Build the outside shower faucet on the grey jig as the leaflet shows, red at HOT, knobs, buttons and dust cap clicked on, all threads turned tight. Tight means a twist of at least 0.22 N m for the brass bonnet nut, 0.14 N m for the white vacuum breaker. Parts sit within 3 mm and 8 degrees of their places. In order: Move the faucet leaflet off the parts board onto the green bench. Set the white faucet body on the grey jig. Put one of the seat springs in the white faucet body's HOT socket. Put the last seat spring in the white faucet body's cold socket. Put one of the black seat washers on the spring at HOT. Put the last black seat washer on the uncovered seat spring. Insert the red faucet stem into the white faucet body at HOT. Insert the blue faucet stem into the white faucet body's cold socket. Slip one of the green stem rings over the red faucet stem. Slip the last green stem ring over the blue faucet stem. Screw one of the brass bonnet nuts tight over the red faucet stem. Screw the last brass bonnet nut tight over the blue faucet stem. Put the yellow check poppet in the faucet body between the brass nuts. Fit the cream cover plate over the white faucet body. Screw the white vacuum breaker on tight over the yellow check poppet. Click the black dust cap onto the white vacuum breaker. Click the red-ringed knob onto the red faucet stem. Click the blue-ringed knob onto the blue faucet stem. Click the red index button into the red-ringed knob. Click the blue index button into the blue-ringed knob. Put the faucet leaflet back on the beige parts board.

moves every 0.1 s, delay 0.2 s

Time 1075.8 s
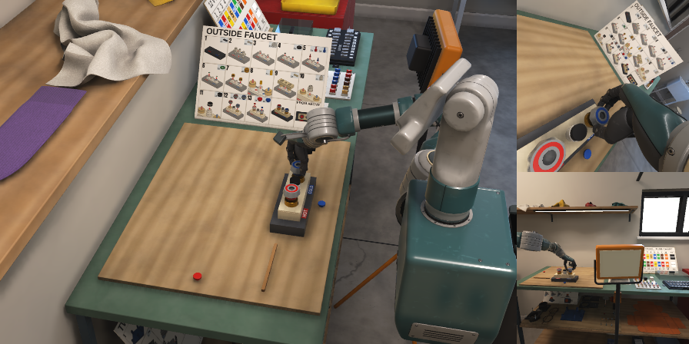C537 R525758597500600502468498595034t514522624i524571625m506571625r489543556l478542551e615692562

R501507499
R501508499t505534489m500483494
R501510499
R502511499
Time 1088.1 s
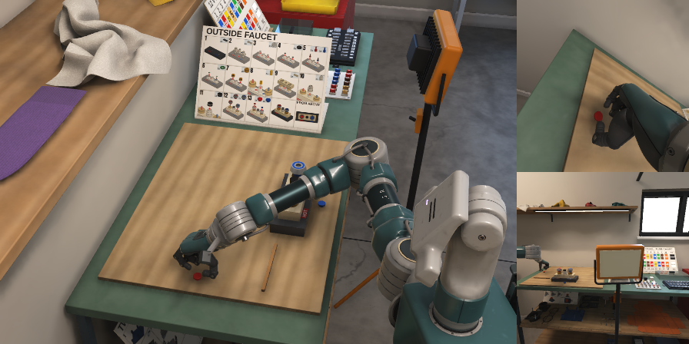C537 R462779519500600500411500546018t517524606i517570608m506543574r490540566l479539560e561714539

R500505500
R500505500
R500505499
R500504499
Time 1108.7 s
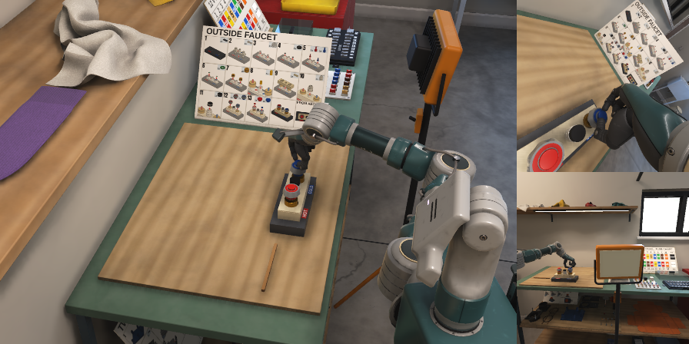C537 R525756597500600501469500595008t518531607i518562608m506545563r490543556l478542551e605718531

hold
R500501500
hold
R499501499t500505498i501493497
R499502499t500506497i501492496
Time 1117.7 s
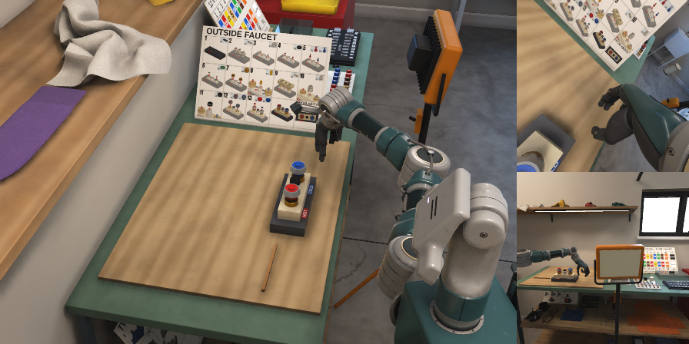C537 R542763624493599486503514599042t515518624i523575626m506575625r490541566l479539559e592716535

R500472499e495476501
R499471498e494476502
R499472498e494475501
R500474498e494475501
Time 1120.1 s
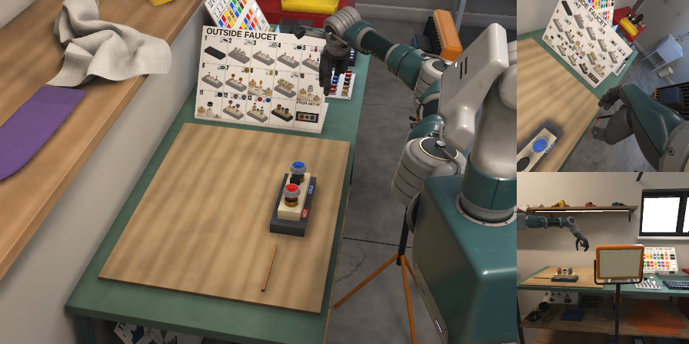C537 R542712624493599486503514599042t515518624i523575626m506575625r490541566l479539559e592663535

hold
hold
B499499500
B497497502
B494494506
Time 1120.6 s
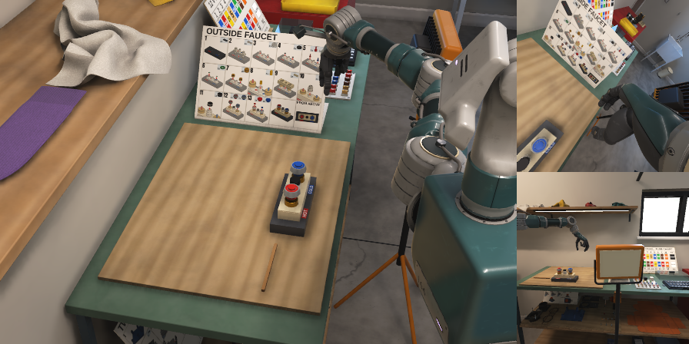C537 R542712624493599486503514599042t515518624i523575626m506575625r490541566l479539559e592663535

B491490509
B488485512
B485481515
B481478518
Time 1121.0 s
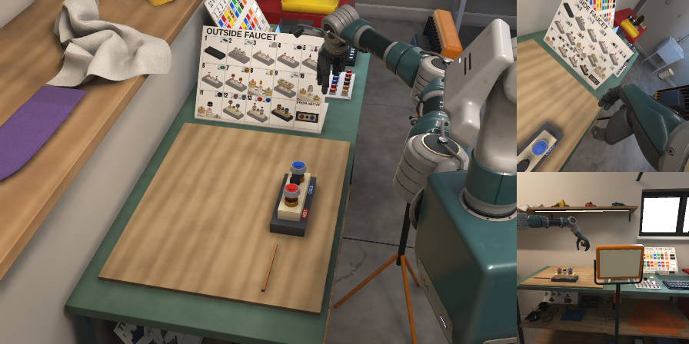C537 R540712627493599486500514599042t515518624i523575626m506575625r490541566l479539559e592663540

B478475521
B476471524
B474468527
B471465529
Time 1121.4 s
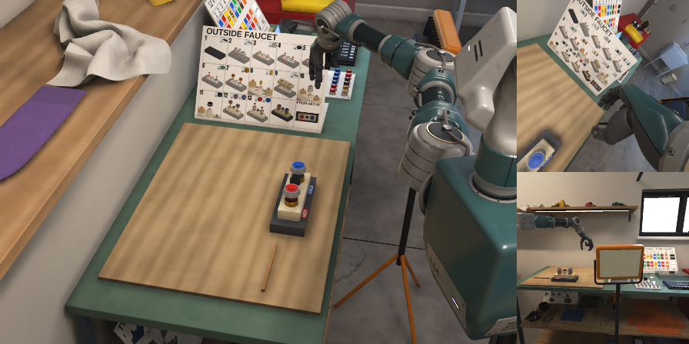C537 R535712635494599486495514599042t515518624i523575626m506575625r490541566l479539559e592663551

B469462531
B467460533
B466458534
B464456536
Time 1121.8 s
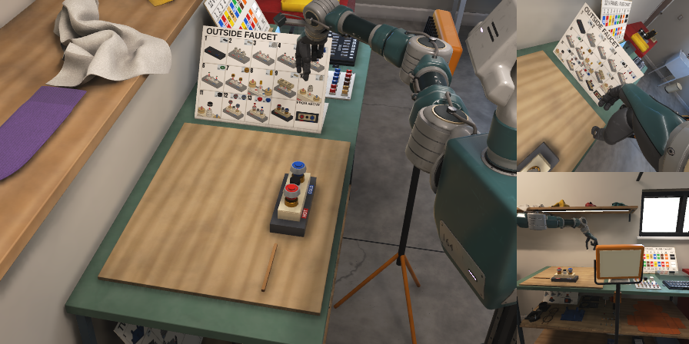C537 R526712646495599485486514598042t515518624i523575626m506575625r490541566l479539559e590663567

B463454537
B461453539
B461452539
B460451540
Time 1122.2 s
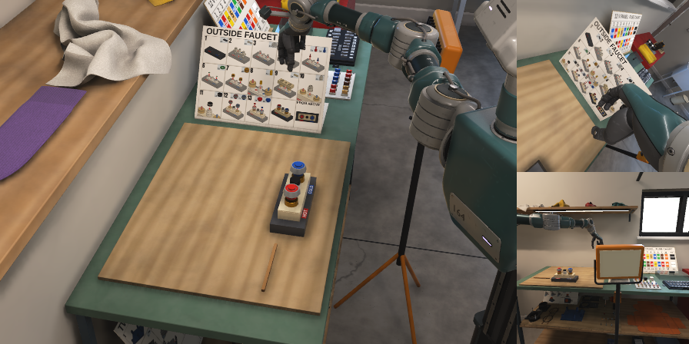C537 R515712659497599485476514596042t515518624i523575626m506575625r490541566l479539559e586663587

B461451540
B461451540
B461452539
B461452539
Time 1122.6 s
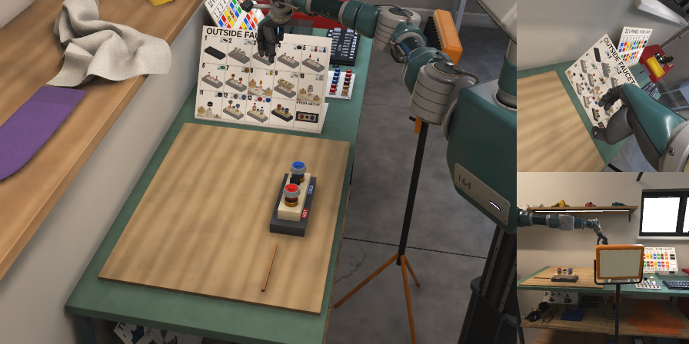C537 R501712671499599485466514593042t515518624i523575626m506575625r490541566l479539559e580663607

B462454538
B463455537
B464457535
B466458534
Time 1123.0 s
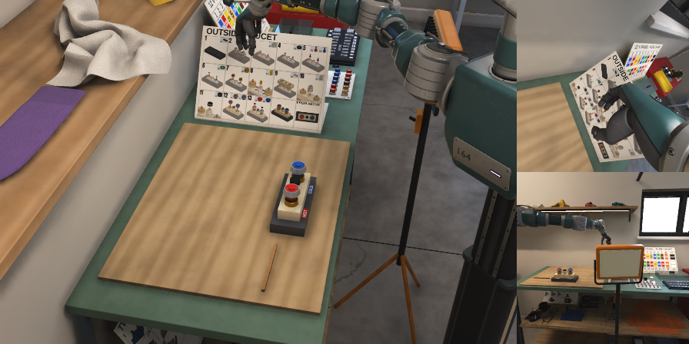C537 R486712681500599484456514589042t515518624i523575626m506575625r490541566l479539559e572663626

B468460532
B470463531
B472466528
B474470526
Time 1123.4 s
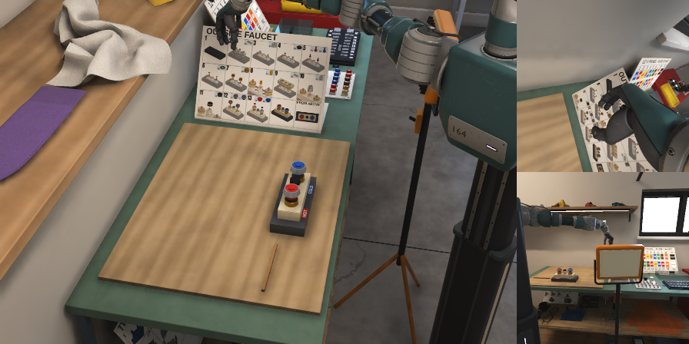C537 R473712689502599485448514584042t515518624i523575626m506575625r490541566l479539559e563663642

B477473523
B480476520
B483479517
B485483514
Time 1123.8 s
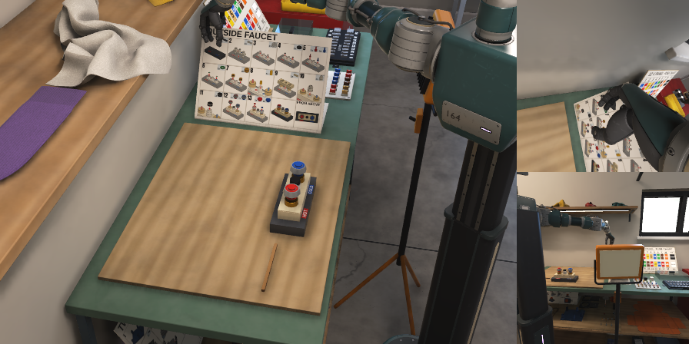C537 R463711693503599485442514581042t515518624i523575626m506575625r490541566l479539559e556663652

B488487511
B492491508
B496494504
hold
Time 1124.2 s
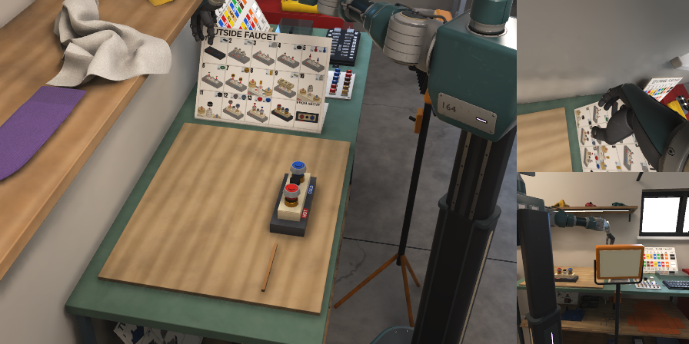C537 R457712695503599485440514579042t515518624i523575626m506575625r490541566l479539559e552663657

hold
hold
hold
hold
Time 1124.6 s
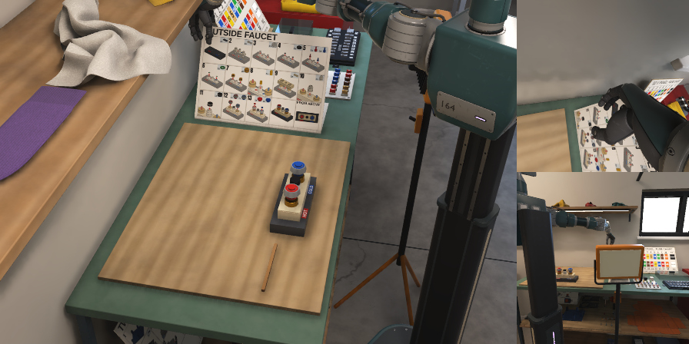C537 R457711695503599485440514578042t515518624i523575626m506575625r490541566l479539559e552663658

R507494503499503500500
R514488508497507500500
R525488515495512499500
R533493520494515499500
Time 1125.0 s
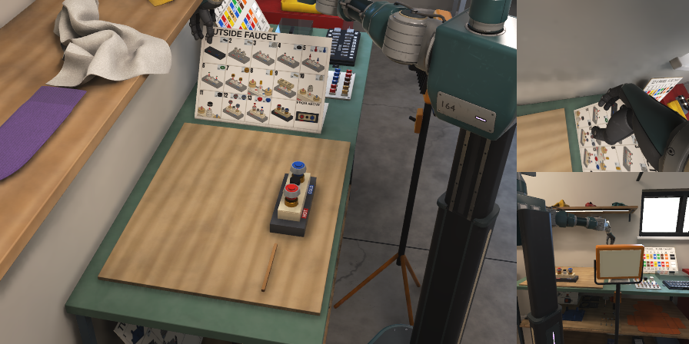C537 R459710697503599483443516581042t515518624i523575626m506575625r490541566l479539559e553663658

R537497523492518500500e510503504
R537498523491519501500e511505503
R535500522491519501500e509503502
R534500521492519501500e506499503
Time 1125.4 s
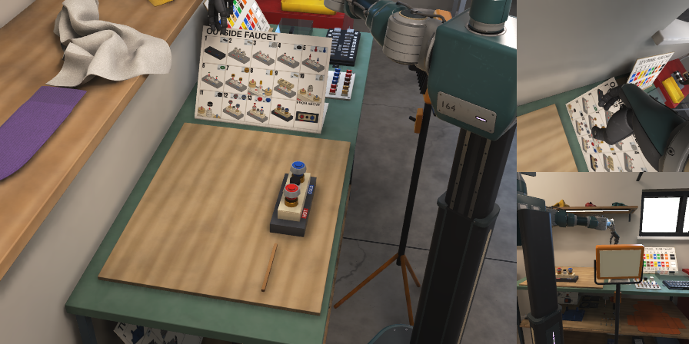C537 R472708706498596472463525589042t515518624i523575626m506575625r490541566l479539559e559663661

R533500520492519501500e506501501
R533499520492520502500e506501501
R534500520492520503500e506501502
R535500520492519503500e507501501
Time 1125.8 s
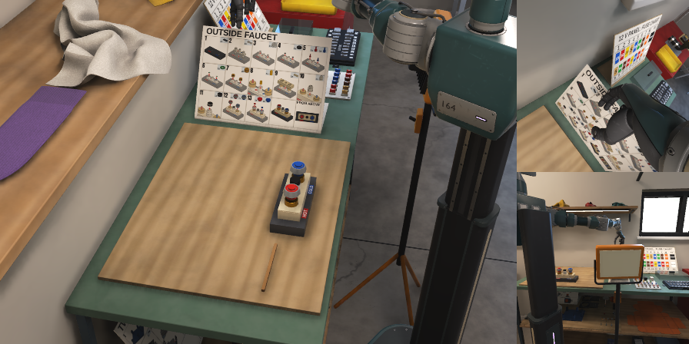C537 R487708716485591462490537592042t515518624i523575626m506575625r490541566l479539559e565663662

R535500520493518504500e506503502
R534501520494517504500
R530503517495514503500
R525504514496511502500
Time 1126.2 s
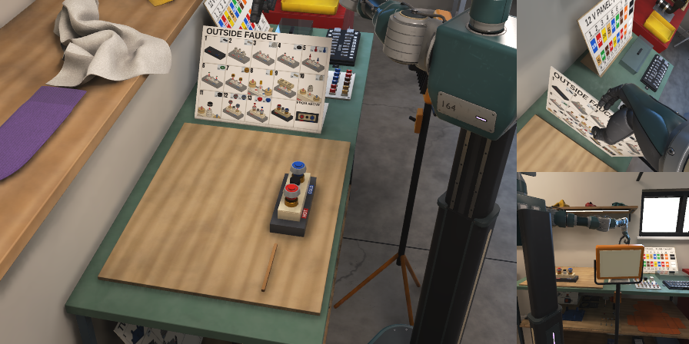C537 R498708725472587458508545589042t515518624i523575626m506575625r490541566l479539559e571664663

R517507509498508502500
R511509506499505501500
R505507501499503501500
hold
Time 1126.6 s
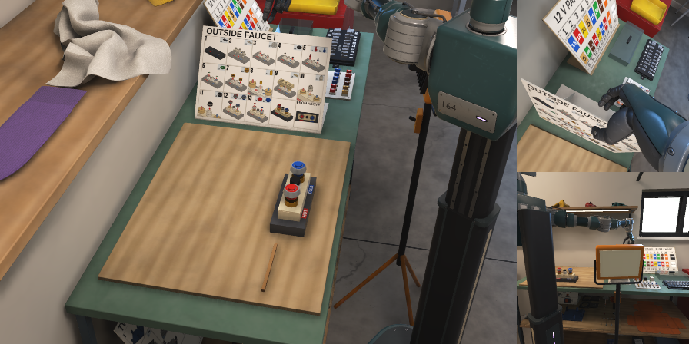C537 R506711730465584458518550585042t515518624i523575626m506575625r490541566l479539559e573665663

hold
hold
hold
hold
hold
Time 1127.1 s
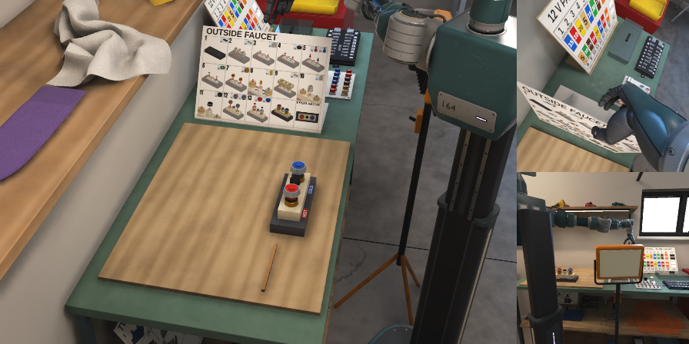C537 R506712731464583458519550584042t515518624i523575626m506575625r490541566l479539559e573665663

hold
R501498496
hold
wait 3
R499508493
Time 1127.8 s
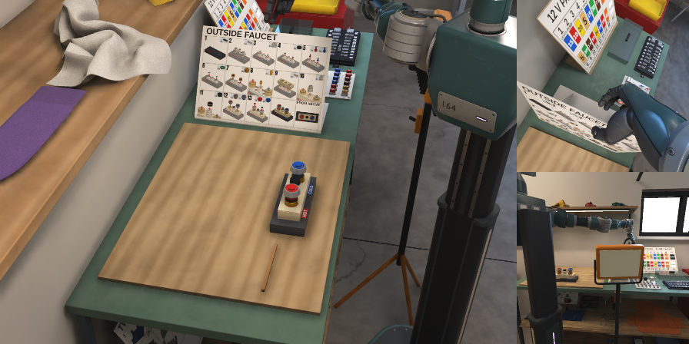C537 R506711730464583458519550584042t515518624i523575626m506575625r490541566l479539559e573665663

R499517489501499500500
R498524486
R498526485500499500500t500503500i500497500m500497500
R497525484t500508500i500495500m500495500
R498522485t500505500i500494500m500495500
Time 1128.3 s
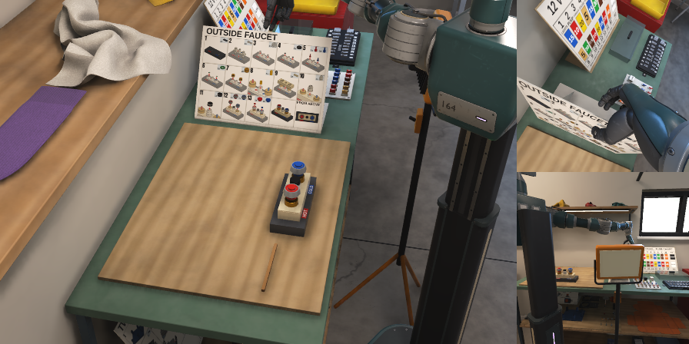C537 R505719727464584458518550585042t515518624i523575626m506575625r490541566l479539559e577671663

R498517487t500504500i500494500m500495500
R499512490t500504500i500495500m500495500e497511497
R500510492i500494500m500495500
Rt500504500i500494500m500495500
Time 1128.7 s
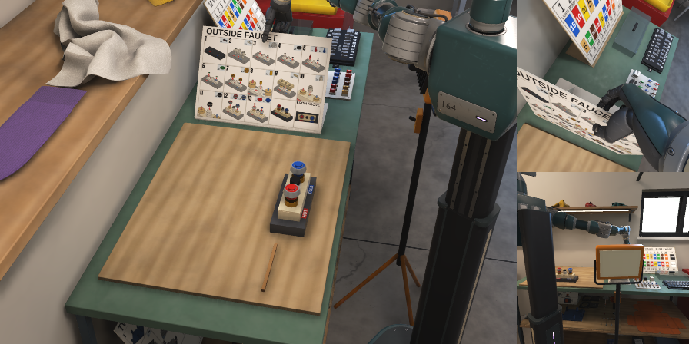C537 R504726723465584458518550585029t515524624i523568626m506569625r490540562l479539559e579675663

Rt500504500i500494500m500495500
Rt500504500i500494500m500495500
Rt500504500i500494500m500495500
Rt500504500i500494500m500495500
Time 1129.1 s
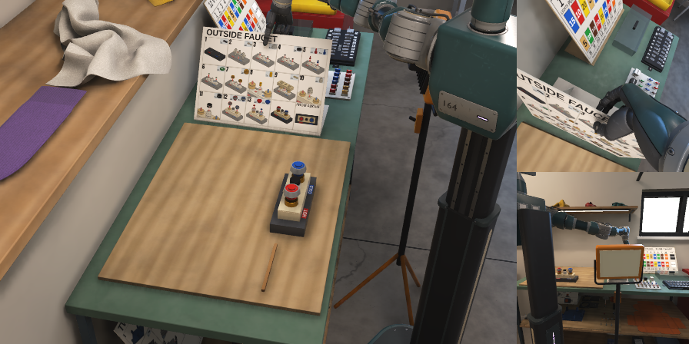C537 R505728722465584458518550585017t515529624i524561626m506562625r490540561l479539559e579676662

Rt500505500i500494500m500495500
Rt499500500i500494500m500495500
Rt500499500m500495500
Rt500503499m500499500
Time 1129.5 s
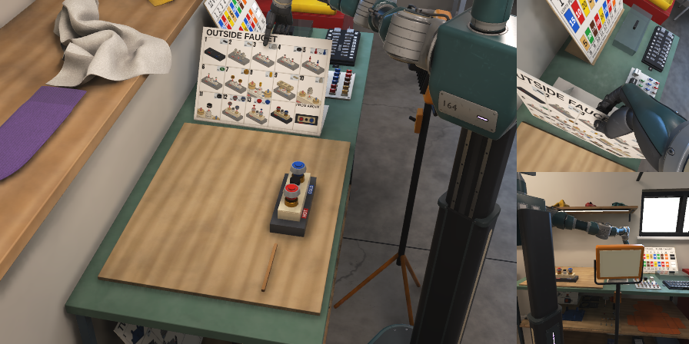C537 R505728722465584458518550585008t515532625i524554626m506556625r490540562l479539559e579676662

R498502495t501509498i499497499m500499499
R497501493t501516496i498494497m499496497r500500501l500500498
R497499490t502522493i498491496m499493496r500501499l501500497
R496496485t502521492r500501498
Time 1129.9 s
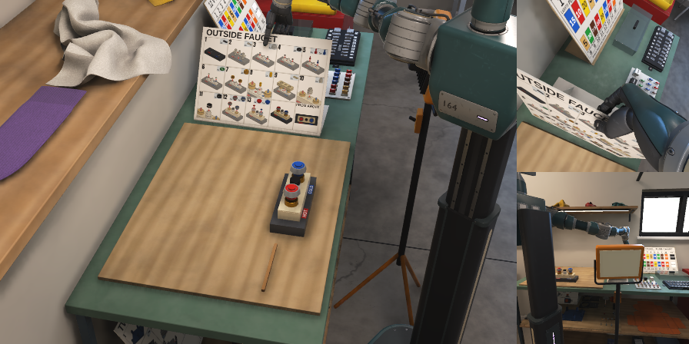C537 R504727721465584458517550585002t515533625i523548625m506552624r490541562l479539559e579676662

R496493482t502521492i498492496m500496498r500501498l501501498
R496490479t502519493i497490496m500496498r499501497l500500498
R497489478t501512496i497492497m500498499l500500498
R497488480t501514495i496491496m500497499r499501497l500500498
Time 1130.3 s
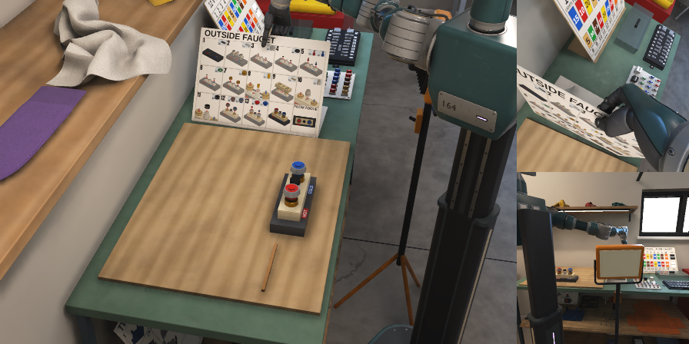C537 R503726716465584458518550585000t516536624i524549625m506549623r490542560l479540556e583677662

R498485485t501517494i496490496m500496498l500501498
R498478491500500500500t502519493i497490495m499495497l500501498e496494502
R499471496r500500499l500501498e494491502
R500470498i497491496
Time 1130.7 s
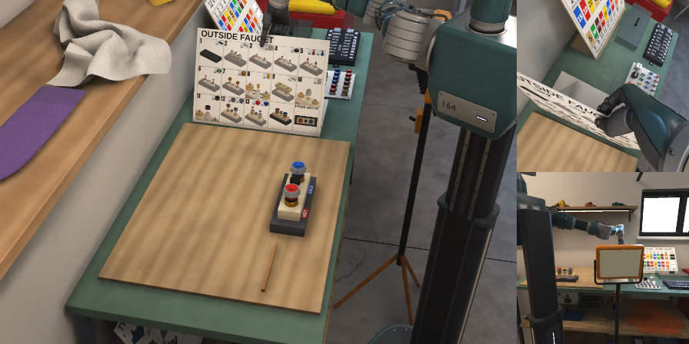C537 R502721710465584458518550585000t515536624i523548625m506550623r490543557l478540553e586676662

R500475498m500494497
R500485498
hold
hold
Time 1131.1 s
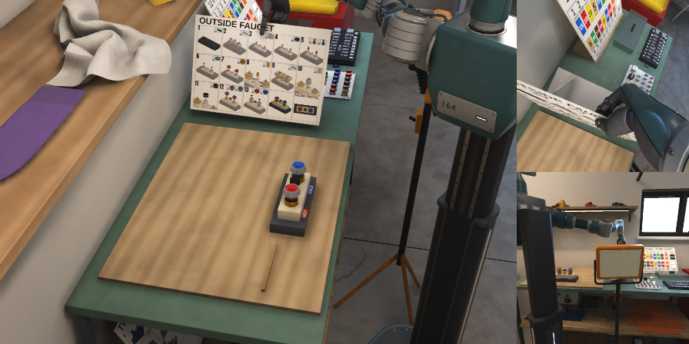C537 R502711710465584458518550585000t515536624i523548625m506550623r490543556l478541552e586672663

hold
hold
R500488498500496500500
R499478497500492500500
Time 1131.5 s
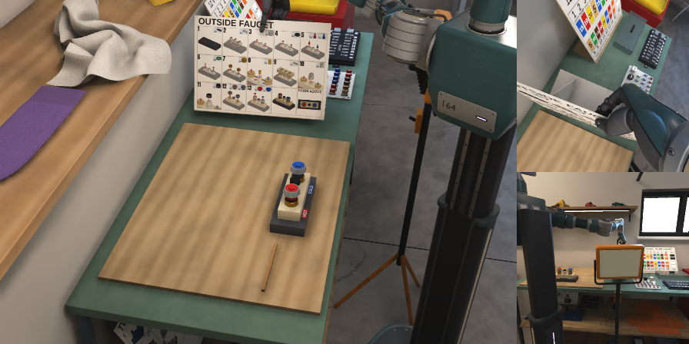C537 R502710710465584458518550585000t515536624i523548625m506550623r490543556l478541552e585671663

R495469491500487500500
R491470484500484500500
R485478476500481500500e486494500
R481490471499480500500
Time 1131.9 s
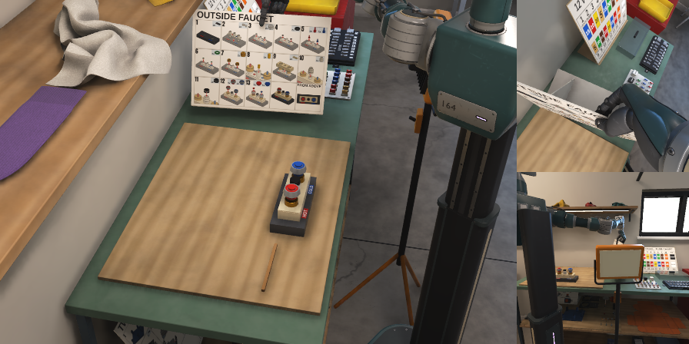C537 R501702708471584454507550586000t515536624i523548625m506550623r490543556l478541552e584666664

R480499469499480500500
R481504469499480500500t504519493m499494497l500501499
R483506470500480500500
R484507471500480500500e485507498
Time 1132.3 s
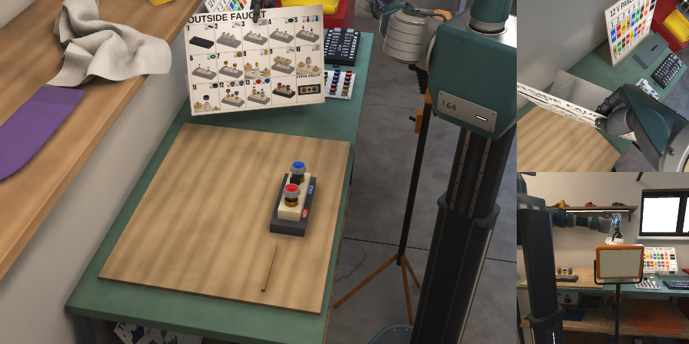C537 R494699697484584448483550585000t515536624i523548625m506550623r490543556l478541552e579666664

R483507471500480500500e482506498
R483507471499480500500e482506497
R484507469499480500500e483505497
R486508467499480500500
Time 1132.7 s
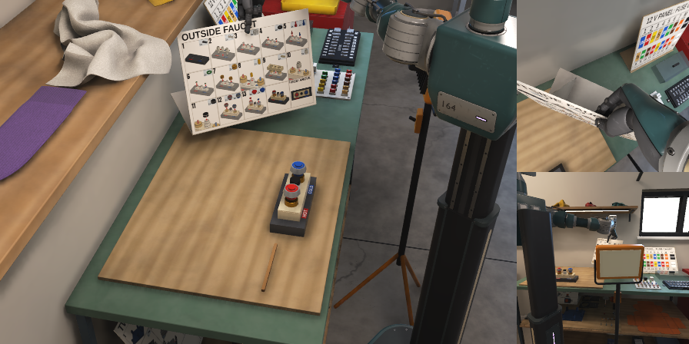C537 R488702686500584446460550577000t515536624i523548625m505550623r490543556l478542551e575668663

R491509464500480500500
R495509460500480500500
R497508454500482500500e495508498
R495506448499486500500e493509497
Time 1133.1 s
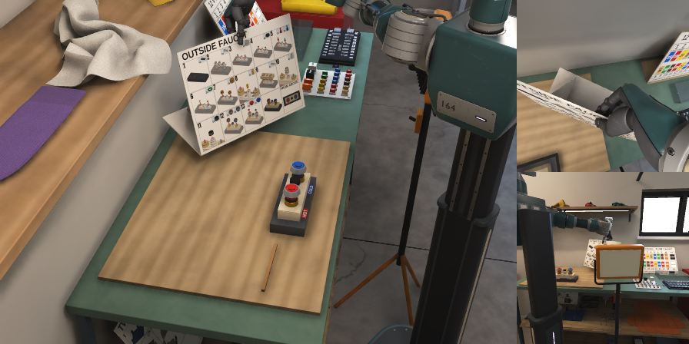C537 R483706673515584448440550563000t515536624i523548625m505550623r490543556l478542551e572670663

R492504443499492500500e491507497
R490503442e489501498
R488502442e485502497
R488501443500500500500e481501496
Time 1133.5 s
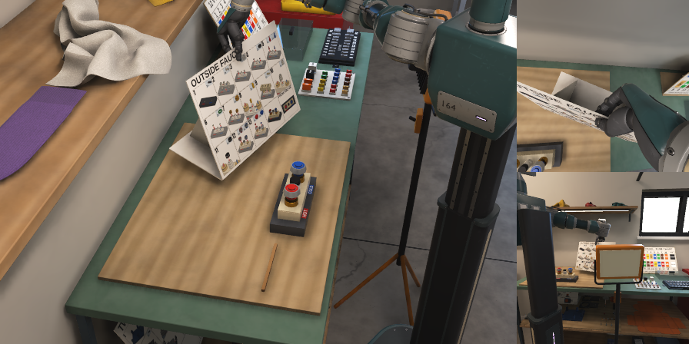C537 R482709652523584451430550552000t515536624i523548625m505550623r490543556l478542551e570673662

R488501445e480499496
R489502448e477498495
R491501453
R492500458
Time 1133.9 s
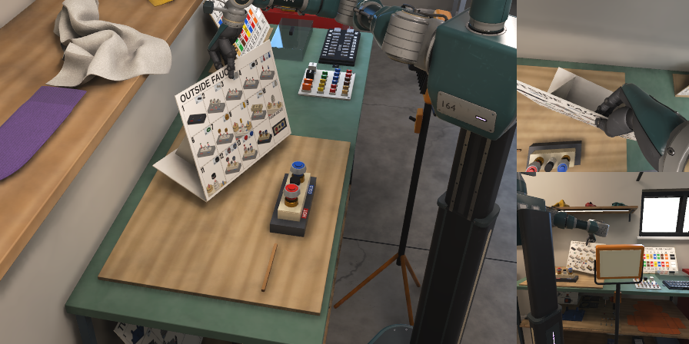C537 R477710630523584451430550552000t515536624i523548625m505550623r490543556l478542551e563673660

R493500465
R494500471
R496500477t505519493i497490495m500493497e486500495
R498499482
